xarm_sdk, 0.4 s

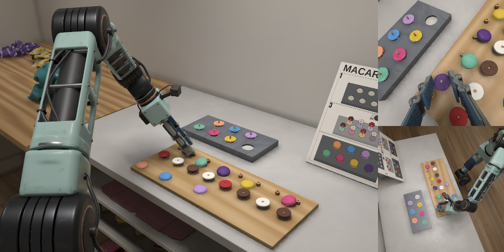R 659 137 842, 31 -45 -84, -83 -56 -1, 35. Camera -259 -383 1421, 78 43 -44, 47 -88 -3
arm.set_servo_cartesian([659.2, 136.5, 841.6, -179.5, -32.9, -56.3])
arm.set_gripper_position(215)

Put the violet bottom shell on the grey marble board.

arm.set_servo_cartesian([681.5, 97.5, 881.1, -179.3, -33.0, -51.7])
arm.set_gripper_position(166)
